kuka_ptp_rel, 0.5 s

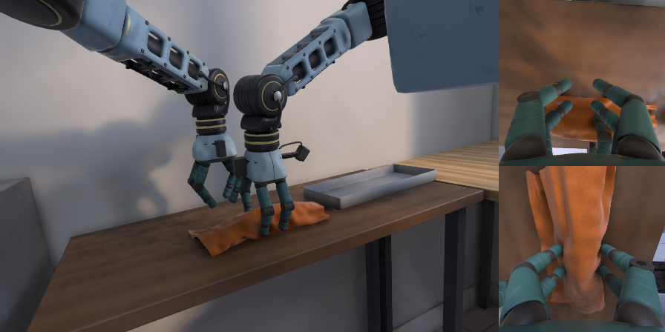R joints 96 -2 -119 91 -92 63 103, 405 63 24, 13 -2 -99, -98 15 -13, 51, tips 19 -34 131, 19 33 131, -19 33 131, -19 -33 131. L joints 94 27 -112 87 -89 68 -34, 512 104 53, 5 0 -100, -7 -100 0, 29, tips 19 23 131, 19 -22 130, -19 -22 130, -19 22 130. Torso joints 644. Base. Camera -17 326 216, 85 -49 -18, -51 -85 -11

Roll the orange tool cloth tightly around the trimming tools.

R: PTP_REL {A1 -0.16, A2 0.02, A3 0.25, A4 -0.15, A5 0.55, A6 0.25, A7 -0.40}
R: GRIP(53.5)
R: SET_ring({ring_x 0.0, ring_y -0.9, ring_z 0.0})
L: PTP_REL {A1 -2.55, A2 -5.10, A3 -0.42, A4 -0.21, A5 -2.28, A6 -1.63, A7 4.07}
L: GRIP(29.9)
L: SET_thumb({thumb_x 0.0, thumb_y 2.0, thumb_z 1.4})
L: SET_index({index_x 0.0, index_y -3.6, index_z 1.5})
L: SET_middle({middle_x 0.0, middle_y -3.7, middle_z 1.5})
L: SET_ring({ring_x 0.0, ring_y 3.6, ring_z 1.5})
